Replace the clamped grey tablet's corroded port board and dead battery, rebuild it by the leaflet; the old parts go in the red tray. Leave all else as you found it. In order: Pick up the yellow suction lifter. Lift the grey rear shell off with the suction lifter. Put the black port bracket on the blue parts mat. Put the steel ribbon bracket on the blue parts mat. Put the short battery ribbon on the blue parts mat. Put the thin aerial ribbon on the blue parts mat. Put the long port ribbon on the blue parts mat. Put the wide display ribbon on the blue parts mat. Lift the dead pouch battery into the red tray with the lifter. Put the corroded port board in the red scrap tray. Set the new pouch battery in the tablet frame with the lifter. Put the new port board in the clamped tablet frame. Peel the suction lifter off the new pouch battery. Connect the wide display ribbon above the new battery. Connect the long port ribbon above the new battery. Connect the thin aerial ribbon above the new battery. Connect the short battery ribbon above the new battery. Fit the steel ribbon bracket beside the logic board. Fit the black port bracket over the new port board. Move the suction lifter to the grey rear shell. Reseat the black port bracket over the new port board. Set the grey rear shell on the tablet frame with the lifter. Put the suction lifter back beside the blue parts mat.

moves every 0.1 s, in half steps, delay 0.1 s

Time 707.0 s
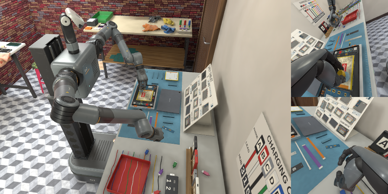C541 R508720420473592529594518530006t517530608i525563609m506544574r487540566e425625379 L489719535499600495456504590014t516471624i525441625m506441625r486457556e427641625

L501508502
L501518502502500499500
L501520502
L501514502
L498510501
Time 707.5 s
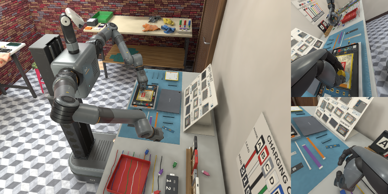C541 R508720420473592528594518529006t517530608i525563609m506544574r487540566e425625379 L490722535500600496456503590014t516471624i525441625m506441625r486457556e428645625

L497508499
L498508501t507462483i498525488m500516492
L498508501500500500500t508457479i498527487m500518491
L498504501t508454475i497529485m500520489
L498498501
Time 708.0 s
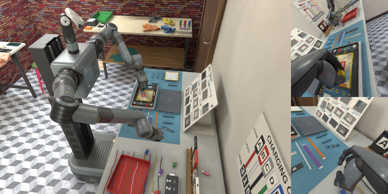C541 R508720420473592528594518529006t517530608i525563609m506544574r487540566e425625379 L490723535501600496456504590014t516471624i525441625m506442624r486457556e427645625

L500496500
L500490500t508457478i497528486m500519490
L499484498t507463483i498525488m500516492
L499480498t506466486i498523489m500514493e496492501
L499474496500502500500e484526505
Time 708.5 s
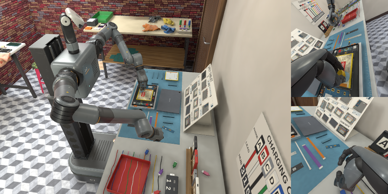C541 R508720420473592528594518529006t517530608i525563609m506544574r487540566e425625379 L490720535500600496456503590014t517471624i525441625m506441625r486457556e427643625

L499466496e467584505
R500500500 L499474503t507462483i498526488m500516492e468580502
L500490507t507458479i498528486m500518490e484532501
L501498502t508454475i497530484m500520488e499508498
Lm500520489
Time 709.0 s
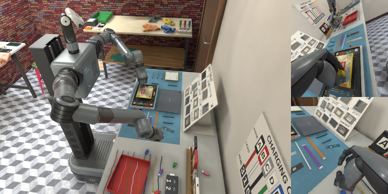C541 R508720420473592528594519529006t517530608i525563609m506544574r487540566e425625379 L490715536500600496456503590014t517471624i525441625m506442625r486457556e421656626

hold
hold
hold
B500500497
B499500487
B498500471
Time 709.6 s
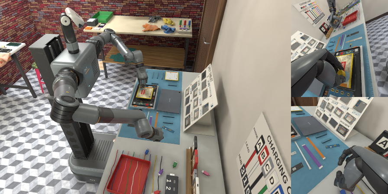C541 R507720419473592529594519528006t517530608i525563609m506544574r487540566e423625379 L490715534500600496458503590013t517471623i525441625m506441625r486457556e423656625

R498500497 L499498498e495526496 B496500455
R497500495 L499498496e498522497 B495500443
Le503496501 B495500435
R497498499 B495500431
B494500431
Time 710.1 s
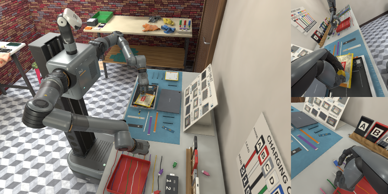C541 R484720395480592534598519508006t517530608i525563609m506544574r487540566e393625373 L492715511499600496478503597013t517471623i525441625m506441625r486457556e446658614

R500500500 B494500435
B496500445
B497500457
R504500502 B497500472
L501500502e496510501 B499500489
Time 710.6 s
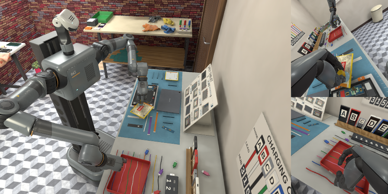C541 R459721378487592537598518489006t517530608i525563609m506544574r487540566e366625374 L490715490499600497497503600013t517471623i525441625m506441625r486457556e464658601

R502498503 L501500504e501484502
hold
hold
hold
hold
